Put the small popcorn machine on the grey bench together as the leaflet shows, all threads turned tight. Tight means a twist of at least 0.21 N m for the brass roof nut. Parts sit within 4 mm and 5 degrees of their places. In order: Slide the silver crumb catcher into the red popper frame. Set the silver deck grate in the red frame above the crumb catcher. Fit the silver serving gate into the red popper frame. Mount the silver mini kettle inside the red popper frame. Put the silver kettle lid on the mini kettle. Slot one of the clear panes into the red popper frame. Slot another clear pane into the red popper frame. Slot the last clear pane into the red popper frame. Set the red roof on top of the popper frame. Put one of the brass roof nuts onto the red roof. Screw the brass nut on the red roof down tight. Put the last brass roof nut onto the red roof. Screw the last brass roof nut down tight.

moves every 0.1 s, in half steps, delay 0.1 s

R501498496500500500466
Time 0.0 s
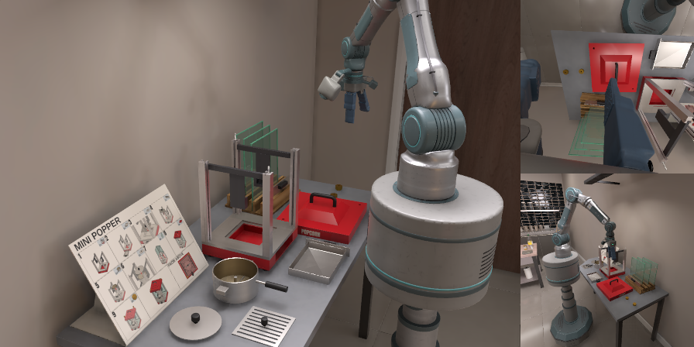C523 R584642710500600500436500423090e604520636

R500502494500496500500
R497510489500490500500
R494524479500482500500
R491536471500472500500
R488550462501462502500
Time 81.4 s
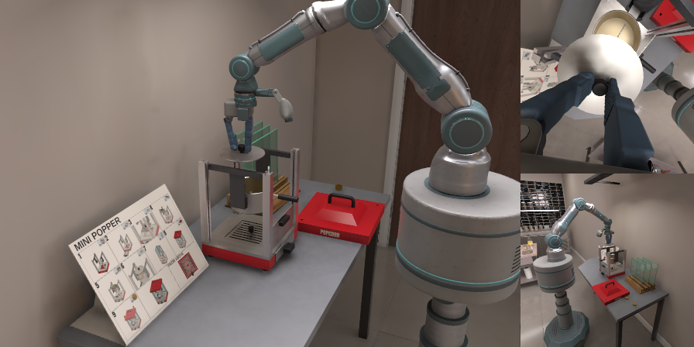C523 R494643641499600499599501484022e574534614

R532546572502528499500
R520556546502524499500
R508566520502520499500
R502574506500516500500
R500576500500512500500
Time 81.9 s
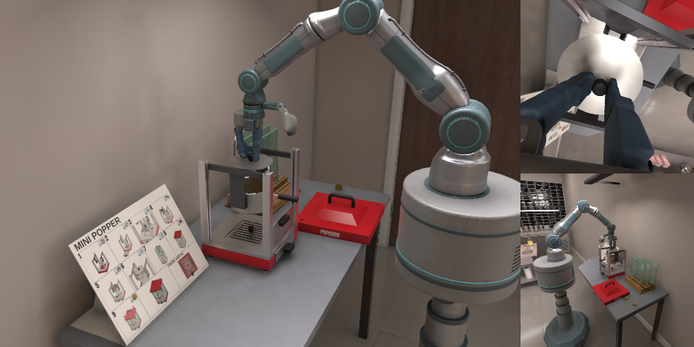C523 R499658655500600500593500463022e572539623

R502568499501508502500
R502550499
R504530499
R504512499
hold
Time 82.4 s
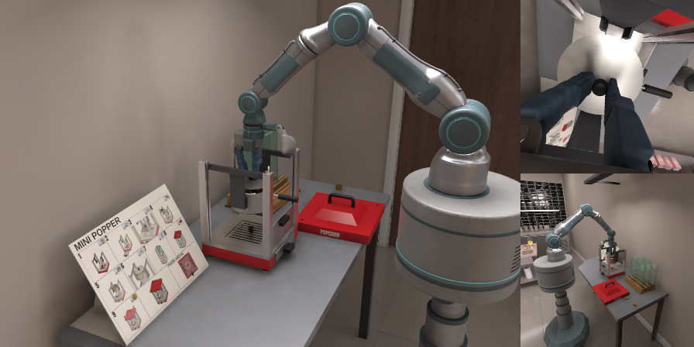C523 R499673655500600500591501458022e566547626

hold
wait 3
R502506499
R502514499501500498500
R502518499
R502514499
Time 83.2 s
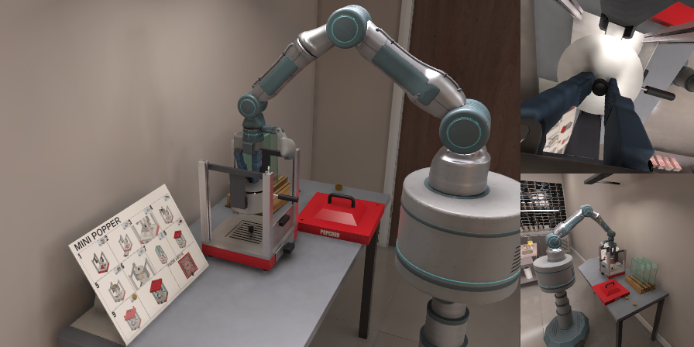C523 R498675655501600501591500458022e565548626

hold
R504498501
hold
hold
R504498501500500500512
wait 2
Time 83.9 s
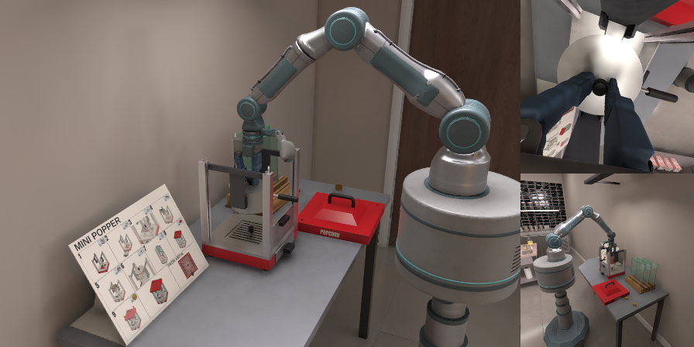C523 R498677655501600501591499458022e564549626

R502498499
hold
hold
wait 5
R506488498501500502500
R510476497
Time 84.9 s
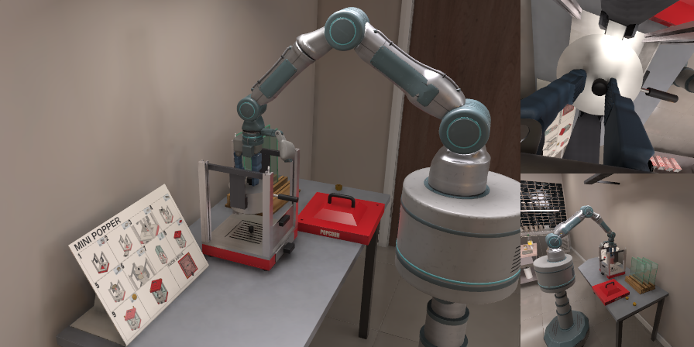C523 R498677655501600501591499458034e564550626

R508458498501502502500
R506444500500504500496
R505434503500514500500
R506432505500528500500
R504432507498548501500
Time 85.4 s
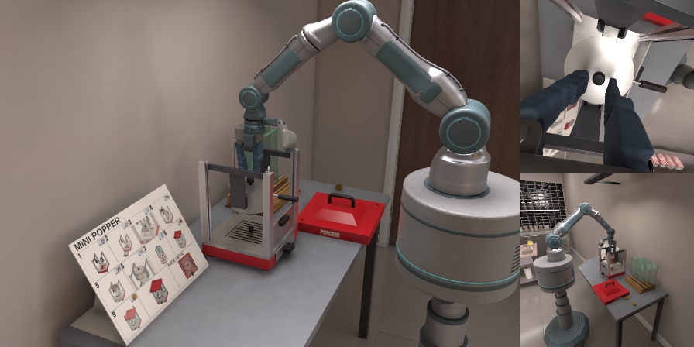C523 R499666655500600501589500454030e569543624

R507436508498562501500
R508444512500570500500
R510450514500572500500
R511458516500572500500
R512462517499572502500
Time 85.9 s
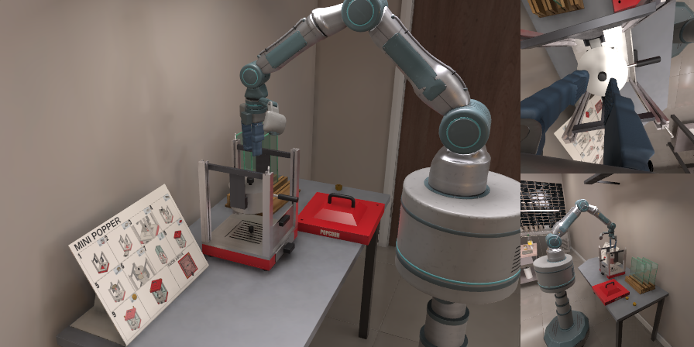C523 R501651657500600501552500414030e575536623

R510468520499572502500
R511470524500572500500
R508472527500572500500
R508474527500572500500
R508476527500572500500
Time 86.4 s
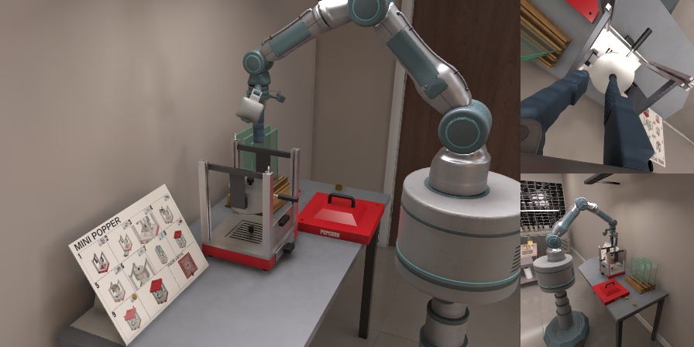C523 R503643663499600500488500401030e579534625

R508478527500568500500
R509484522500558500500
R508488519501548502500
R506490513501534502500
R506492507500520500500
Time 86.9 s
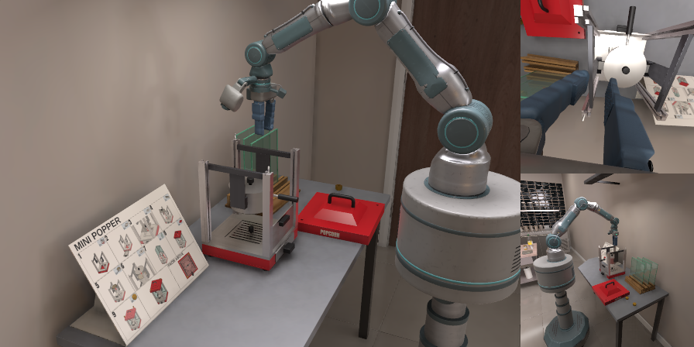C523 R504638669499600500436499423030e580533627

R505494503500508500500
hold
R502498499
hold
hold
hold
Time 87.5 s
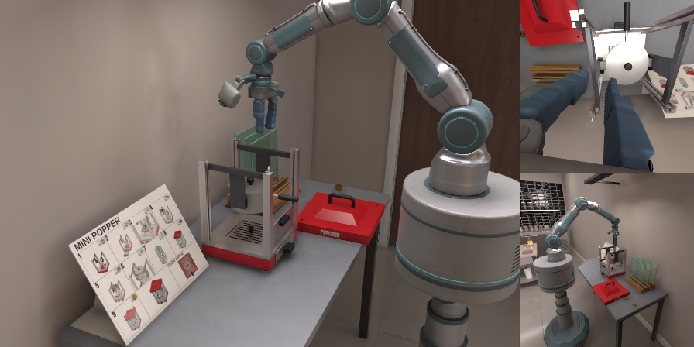C523 R504638670499600500429499430030e581533628

B502498500
B507491500
B515481500
B523472500
R504498507500502500500 B529464500
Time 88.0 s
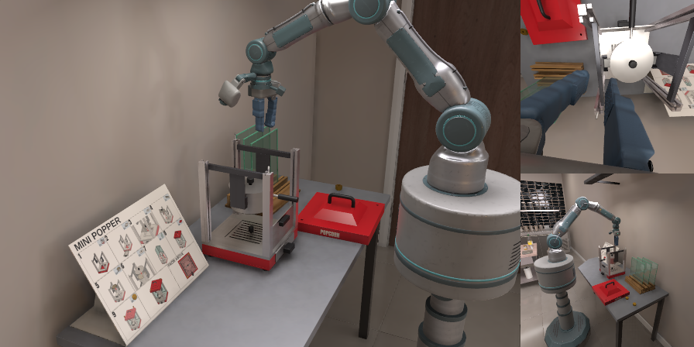C523 R504637677499600500429499430030e581534633

B535457500
R503496497500500500500 B539451500
B541449500
B541448500
B540450500
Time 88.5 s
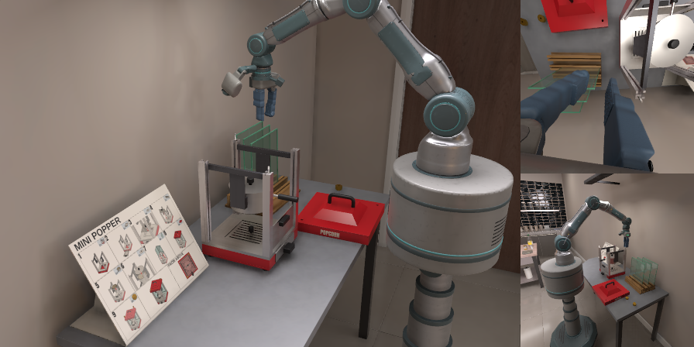C523 R505638708499600500429500430030e581534662

B538453500
B533459500
B527466500
B521475500
B513484500
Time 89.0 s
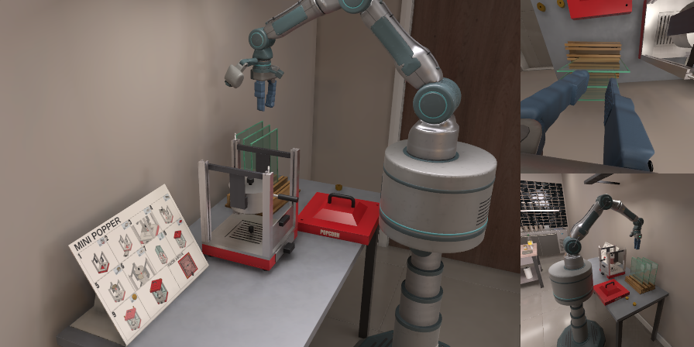C523 R506638736499600500429499430030e582533691

hold
hold
hold
hold
hold
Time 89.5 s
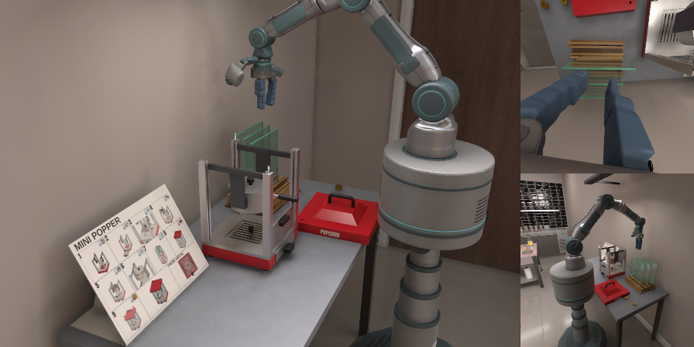C523 R506637739499600500429500430030e582533696

hold
hold
R504498499500502500500
R508500500500508500500
R513500500500516500500
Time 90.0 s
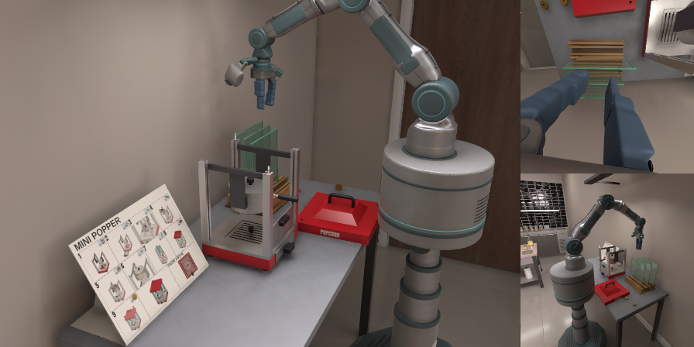C523 R506638739499600500428500431030e582533696

R521502502500530500500
R528506502500542500500
R533510505500554500500
R534510509500562500500
R533514511500566500500
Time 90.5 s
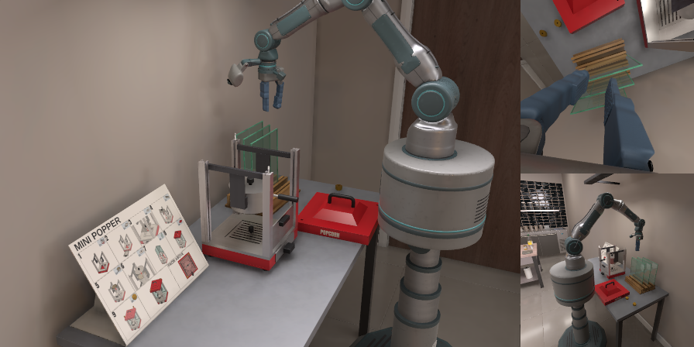C523 R512640740499600500408500461030e584532696

R528518510500568500500
R517522514500570500500
R505526517500568500500
R486534523500562500500
R473538527500554500500
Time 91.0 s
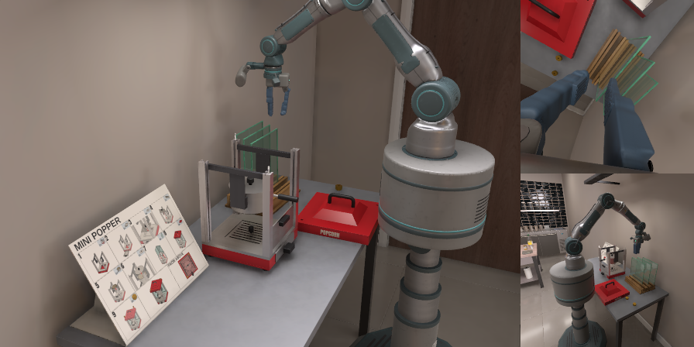C523 R516646744499600500402499522030e585532699

R471542523500542500500
R479544515501528502500
R490536507502514501500
R497522503
R500510500
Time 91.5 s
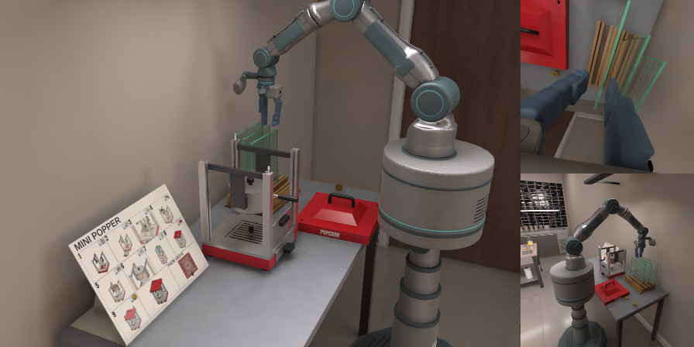C523 R510657749499600500413499549030e578541704

hold
hold
hold
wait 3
R502512501500502500500
R502528501
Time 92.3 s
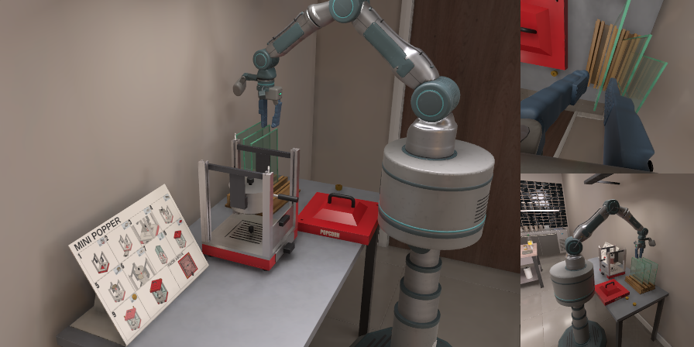C523 R509658749499600500413499548030e577542705

R503546503
R502550501
R506542498500500500500
R509524495
R513508494
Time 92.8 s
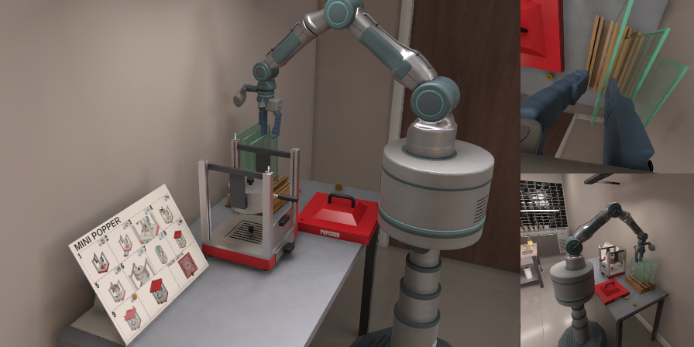C523 R510670749499600500413500549030e574547707

R515500493
R511498495
hold
hold
R502498499500500500470
hold
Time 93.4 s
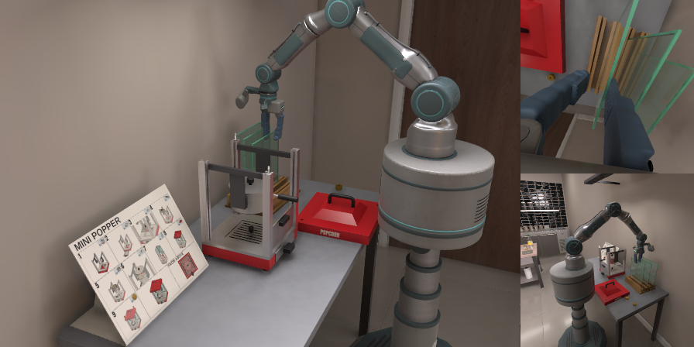C523 R512671748499600500413499549030e574546707

hold
hold
hold
hold
R502494499
R502480499
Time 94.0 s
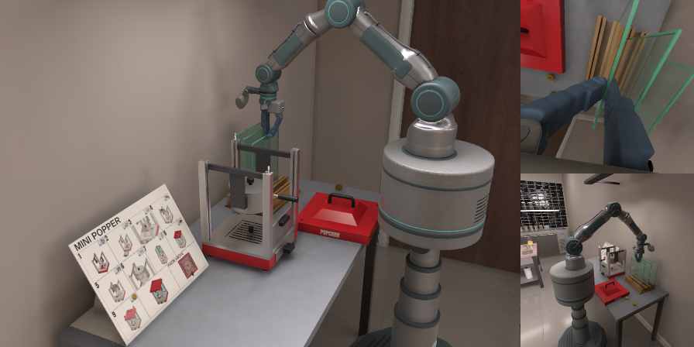C523 R512671748499600500413499549003e574546707

R502464499
R501446498
R504436499
R502444499
R502462499
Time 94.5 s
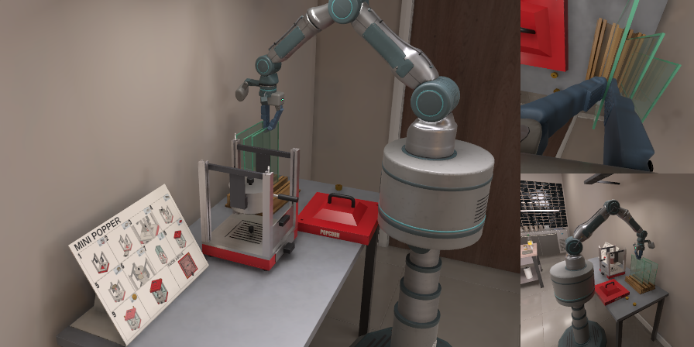C523 R512662748499600501413499549003e578542705

R502480499
hold
hold
hold
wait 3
R501480498500498500500
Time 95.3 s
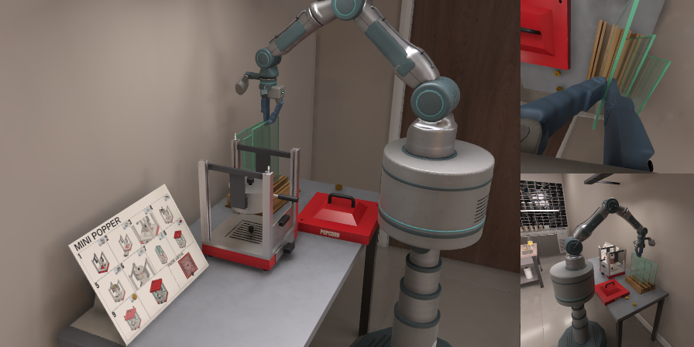C523 R512657748499600500413499549003e579540704

R502462493500496500500
R499438484498488501500
R499420475498482501500
R496402466501474502500
R497392457501468502500
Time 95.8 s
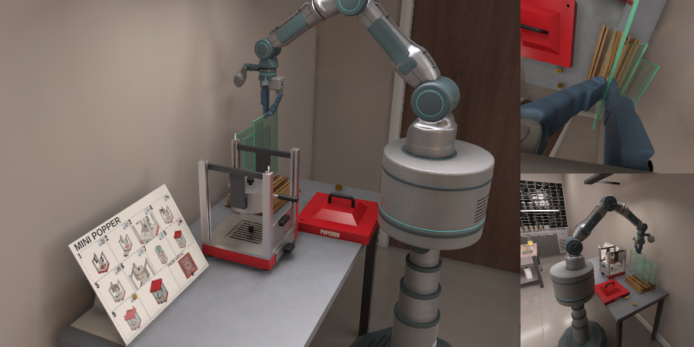C523 R511646745500600500409500542003e582535701

R496386451498462501500
R495386447498460501500
R492388446498460501500
R493392442498460501500
R490394438498460501500
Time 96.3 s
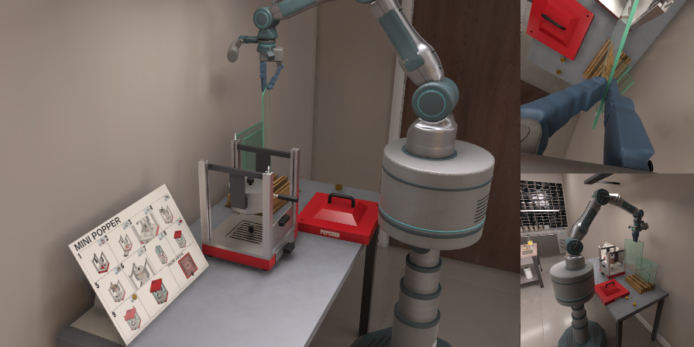C523 R510618732499600499400499509003e591525690

R488396433498460501500
R484400427498460501500
R481408422499462502500
R476416413499464502500
R473422404498466501500
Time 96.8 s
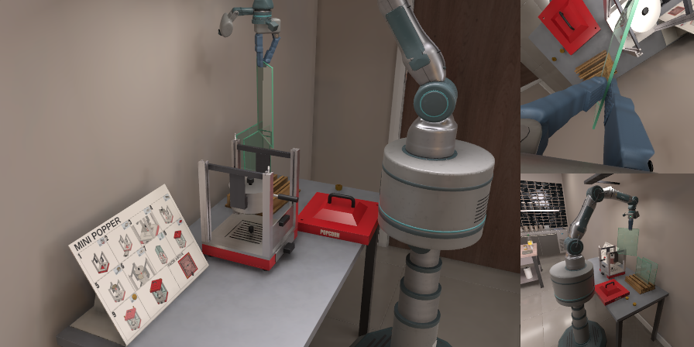C523 R505592714499600498404499473003e594520681

R468432395498468501500
R465442390498468501500
R464452388498468501500
R466462387498468501500
R465476385496466501500
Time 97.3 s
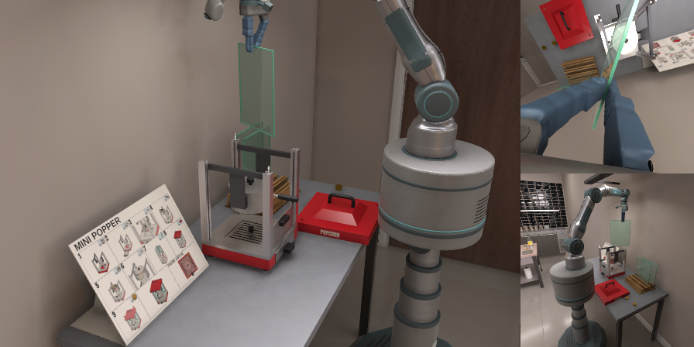C523 R496575686500600498417499445003e589522672

R464486381496464501500
R461498378498464501500
R461508376498464501500
R464518381498464499500
R470526392498468499500
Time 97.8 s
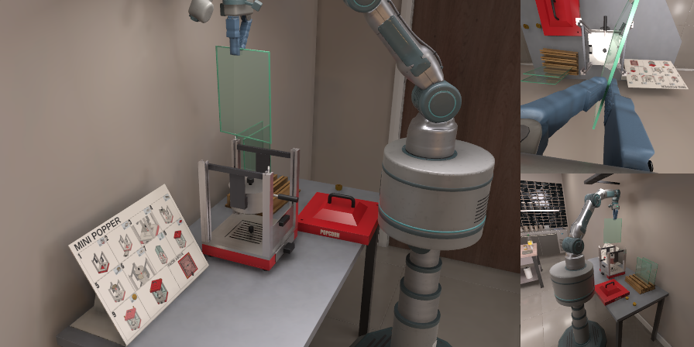C523 R485573655501600497439499421003e577530660

R477534415498474501500
R483538438498482501500
R494532466498490501500
R500526485498496501500
R505512496
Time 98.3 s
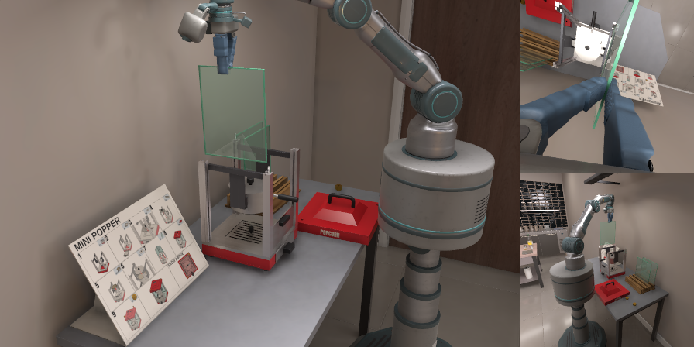C523 R478583634502600497457498410003e568539651

hold
hold
hold
R504496501499500498500
hold
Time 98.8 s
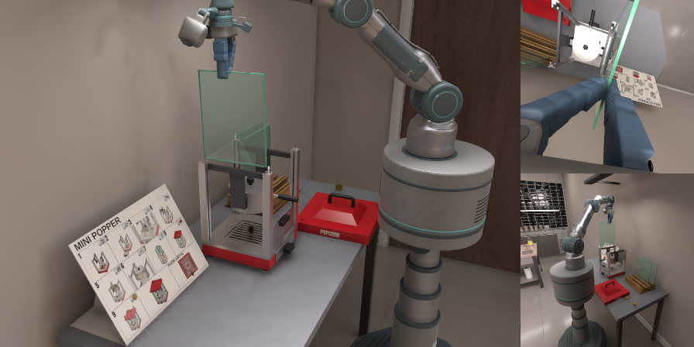C523 R478585634502600496457498410003e569538651

hold
hold
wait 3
R507496502
hold
hold
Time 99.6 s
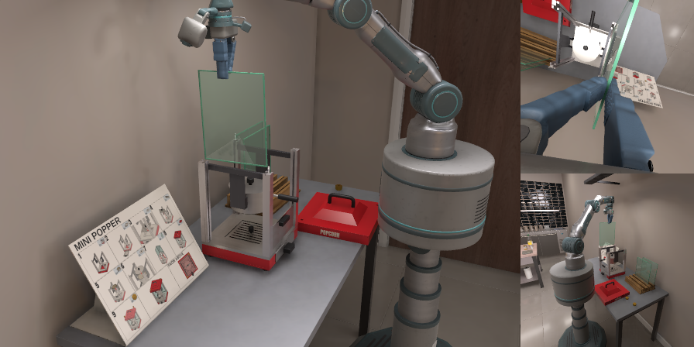C523 R478585634503600496457498410003e569539651

hold
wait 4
R504496501
R504500501
R504502499
R502504499
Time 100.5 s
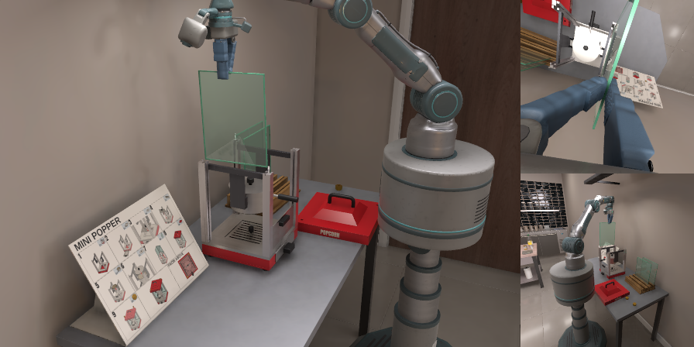C523 R478586634503600496457498410003e569538651

R502504499
R504504501
R506502500
R506500500
R504502501
